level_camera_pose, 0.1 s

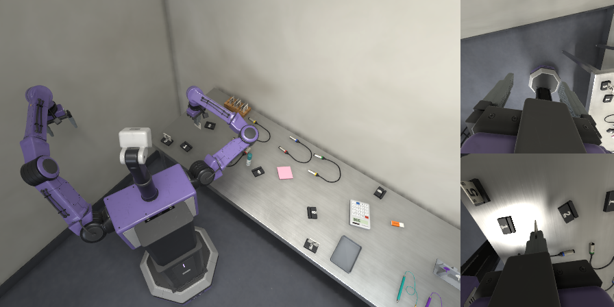R -126 1159 988, 1 100 1, 65 -1 76, 2. L -730 1017 797, 0 100 0, 85 0 53, 94. Base. Camera 1291, 4 83 56, 100 -5 0
R468790497501600501565499576002 L317754449500600500585500553094 B500500500

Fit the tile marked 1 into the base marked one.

R459792484500600500566500576000
